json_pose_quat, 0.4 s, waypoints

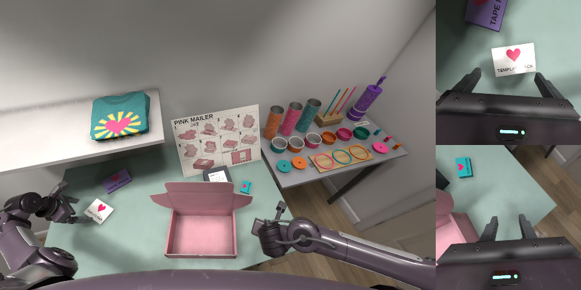R 309 -179 126, 37 -21 -91, -37 -93 6, 42. L 376 573 69, 25 -20 -95, -63 -78 0, 110. Base. Camera 122 2 836, 63 1 -78, 2 -100 0
{"right": {"position": [0.309, -0.179, 0.126], "rotation": [0.069, 0.960, -0.177, 0.206], "gripper": 0.042}, "left": {"position": [0.376, 0.573, 0.069], "rotation": [0.054, 0.930, -0.329, 0.156], "gripper": 0.110}, "base": [0.000, 0.000, 0.000]}

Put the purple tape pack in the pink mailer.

{"right": {"position": [0.314, -0.178, 0.125], "rotation": [0.068, 0.961, -0.173, 0.205]}, "left": {"position": [0.380, 0.575, 0.066], "rotation": [0.056, 0.930, -0.329, 0.153]}, "base": [0.054, 0.030, -0.173]}
